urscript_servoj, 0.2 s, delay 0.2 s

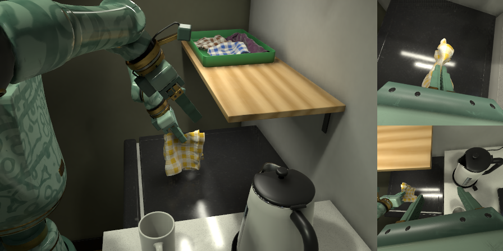R joints 144 48 -121 124 -111 74 44, 464 -188 398, 56 10 -82, 17 -99 0, 82. L joints 100 26 -118 109 72 -75 -63, 507 102 143, 51 -1 -86, -3 -100 0, 3. Torso joints 405. Base. Camera 348 -768 679, 18 86 -48, 98 -21 -1
servoj([2.5202, 0.8411, -2.1098, 2.1727, -1.9309, 1.3000, 0.7719]) # right
rq_move(66) # right
servoj([1.7410, 0.4613, -2.0621, 1.9069, 1.2645, -1.3049, -1.0912]) # left
rq_move(248) # left
set_torso([0.405])
set_base([0.000, 0.000, 0.0000])

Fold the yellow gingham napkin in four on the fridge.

servoj([1.7668, 0.4610, -2.0529, 1.9226, 1.3005, -1.3224, -1.0898]) # left
rq_move(245) # left
set_base([0.000, 0.000, -0.0001])
